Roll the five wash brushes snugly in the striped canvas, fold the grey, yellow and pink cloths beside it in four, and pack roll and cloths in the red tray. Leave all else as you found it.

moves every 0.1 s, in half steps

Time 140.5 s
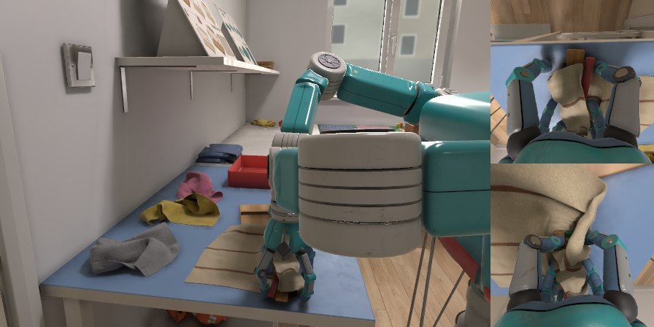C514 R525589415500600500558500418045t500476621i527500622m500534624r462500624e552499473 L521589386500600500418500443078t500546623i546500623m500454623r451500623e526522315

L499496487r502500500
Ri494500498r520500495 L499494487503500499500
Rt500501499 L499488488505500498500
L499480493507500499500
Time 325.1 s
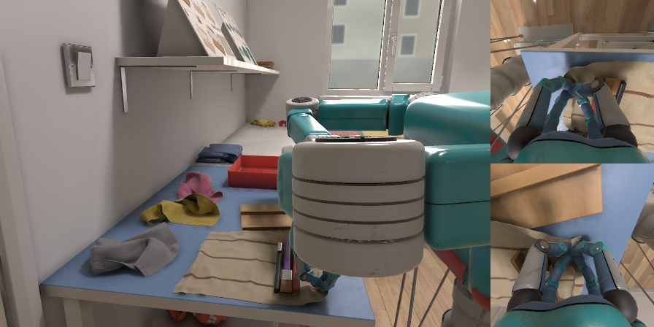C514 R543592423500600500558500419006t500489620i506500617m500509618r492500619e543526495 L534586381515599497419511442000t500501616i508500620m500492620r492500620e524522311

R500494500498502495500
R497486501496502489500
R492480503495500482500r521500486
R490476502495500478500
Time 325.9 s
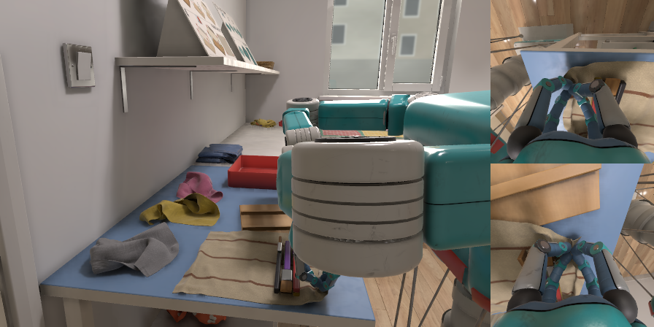C514 R541588423515599496557488418006t500489620i506500617m500509619r492500619e544526497 L534586381515599497419511442000t500501616i508500620m500492620r492500620e524522311

R499488502500500489500 L497492501499500488500
R494480504499500478500 L493484501495500476500
R489482504495500472500 L490484502495500472500
R489486504495500472500 L489486504495500472500
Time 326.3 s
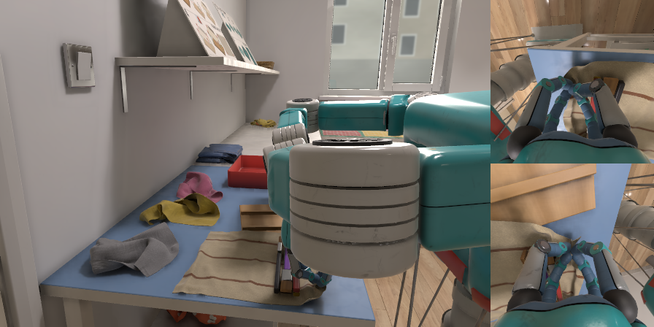C514 R540585424528596495554480419006t500489620i506500617m500508619r492500619e544527497 L533584381529596495421521442000t500501616i508500620m500492620r492500620e523523312

R489488504494500473500 L488488503494500473500
R488488501494500473500 L488488503494500473500
R486490502495500472500 L488490503494500473500
R484492502495498472500 L487492501494500473500
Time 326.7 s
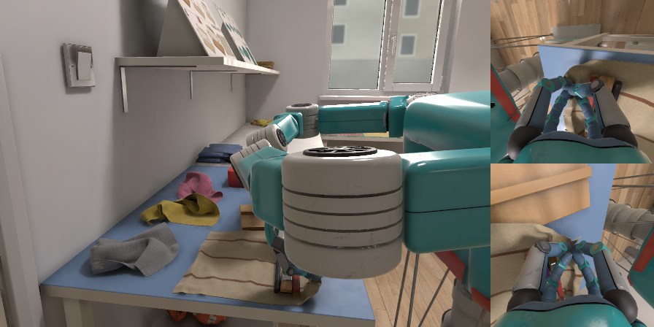C514 R538583424547588492549466419006t500489620i506500617m500508619r492500619e543530495 L531582382547588492427534441000t500501616i508500620m500492620r492500620e523526316

R483494503494500473500 L487496501495500472500
R485496504496500474500 L488498503495500472500
R485498504497500472500 L488498503494500473500
R486500502494500473500e491514470 L486498502496500474500
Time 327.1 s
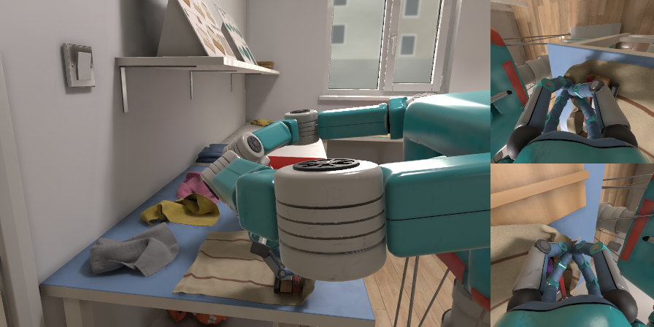C514 R534582425564576489541454421006t500489620i505500617m500508619r492500619e542534490 L528581382564576489435546439000t500501615i508500620m500492620r492500620e522530322

R486500502494500475500 L488498501496500474500e498510534
R488498503496500479500 L490498502495500478500m500524482e498500534
R495498502499500487500t500516490 L495496502497500488500t500494496e499498522
hold
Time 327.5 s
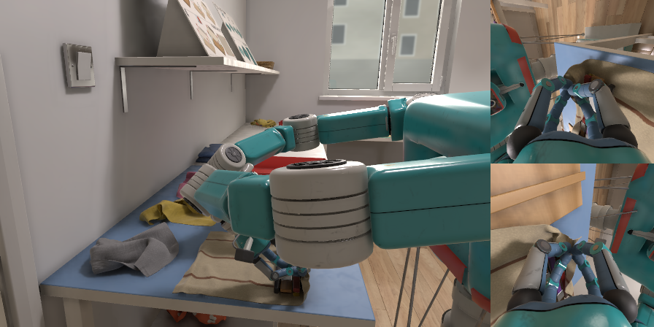C514 R532582426575565487533446422006t500489620i505500617m500508619r491500619e542537485 L526581383576564487443554438000t500500615i508500620m500492620r492500620e522531328

R501498498500500500500m500479486
Rr522500484 L503500499r524500482
hold
Ri482500487 Lt500493496
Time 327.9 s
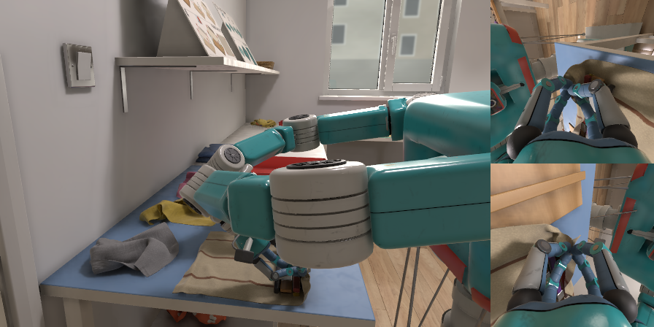C514 R532582425575564487533446422006t500489620i505500617m500508619r491500619e542537485 L526581383576564487443554438000t500500616i508500620m500492620r492500620e522531328

Li475500482
hold
R499498502499500502500m500479485 L498496499501500503500t500493495m500524482
R495498502500500504500 L494496499499500506500i475500481r524500482
